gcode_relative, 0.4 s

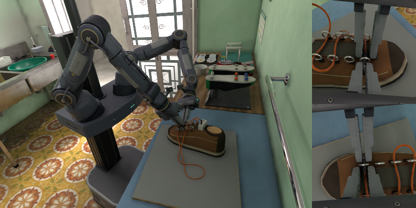R 492 56 96, 40 36 -84, 90 2 44, 13. L 498 92 86, 26 -82 -51, -90 -2 -43, 5. Base. Camera 877 -568 672, -54 65 -53, 80 58 -11

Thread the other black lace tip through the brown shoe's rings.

T1 G91 G1 X-2.2 Y0.2 Z5.5 A0.0 B0.0 C0.0 S20.2
T2 G91 G1 X0.2 Y5.7 Z-2.3 A0.0 B0.0 C0.0 S0.2
